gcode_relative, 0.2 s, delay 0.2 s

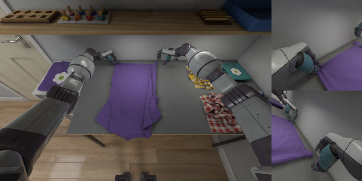R 935 -234 867, 22 18 -96, 75 60 28, 51, tips 21 22 154, 30 93 154, 6 94 155. L 960 186 828, 7 -49 -87, -92 30 -24, 0, tips 18 -48 154, 30 -62 155, 5 -63 155. Base. Head 0 54. Camera 155 0 1488, 58 0 -81, 0 -100 0

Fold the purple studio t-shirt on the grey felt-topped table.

T1 G91 G1 X-38.2 Y-15.1 Z8.0 A-1.2 B1.9 C-3.5 S50.4
T2 G91 G1 X0.0 Y0.0 Z0.0 A0.0 B0.0 C0.0 S0.1
